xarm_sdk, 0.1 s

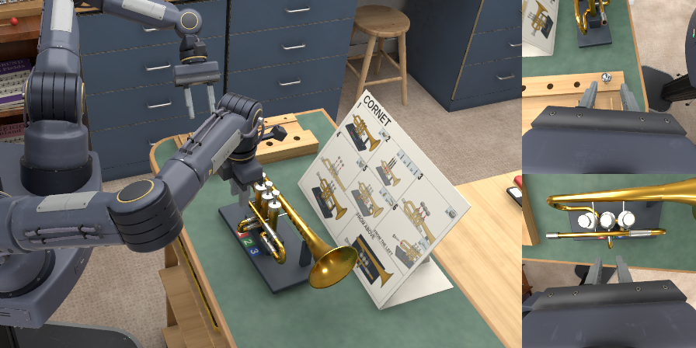R 489 45 177, 5 8 -100, 57 -82 -4, 25. L 363 371 142, 25 -64 -73, -95 -32 -5, 42. Base. Camera 542 -982 1130, -1 76 -65, 99 7 7
right.set_servo_cartesian([488.7, 44.8, 176.8, -177.6, -4.9, 34.7])
right.set_gripper_position(197)
left.set_servo_cartesian([363.3, 371.5, 142.4, -176.1, -43.3, -74.3])
left.set_gripper_position(324)
base.move(0.0, 0.0, 0.0)

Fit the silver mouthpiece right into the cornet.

right.set_servo_cartesian([488.9, 44.7, 176.6, -177.6, -4.9, 34.7])
left.set_servo_cartesian([370.2, 362.8, 114.7, -180.4, -42.1, -63.8])
base.move(0.0, 0.1, 0.0)
